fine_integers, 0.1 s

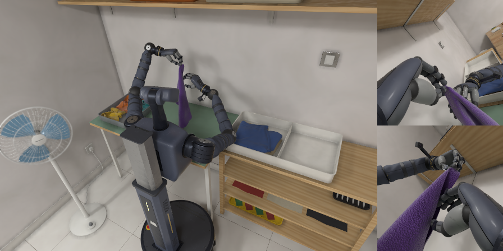R 559 195 1136, 8 96 -28, 3 28 96, 31, tips 15 24 124, 21 70 126, 4 70 126, -12 70 122, -27 73 109. L 545 211 1271, 17 -56 -81, -24 77 -59, 0, tips 15 -42 122, 23 -56 125, 6 -50 123, -10 -43 56, -22 -42 51. Base. Camera -640 -687 1880, 64 48 -60, 54 -84 -9
55891,19475,113630,1093,24710,18521,3095,1467,2385,12440,2097,6969,12559,381,6991,12564,-1241,7033,12150,-2725,7264,10923,54499,21125,127144,-4305,28737,-9328,0,1533,-4236,12205,2304,-5568,12467,572,-5025,12291,-978,-4273,5607,-2175,-4188,5098,0,0,0

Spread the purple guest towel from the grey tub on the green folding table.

55883,19473,113638,1092,24709,18522,3123,1451,2331,12483,2095,6988,12562,378,6984,12567,-1244,7027,12154,-2718,7248,10923,54487,21111,127167,-4304,28738,-9329,0,1627,-4802,12013,2211,-5066,12279,567,-4922,12241,-989,-4258,5610,-2115,-4186,5117,-4,0,-2
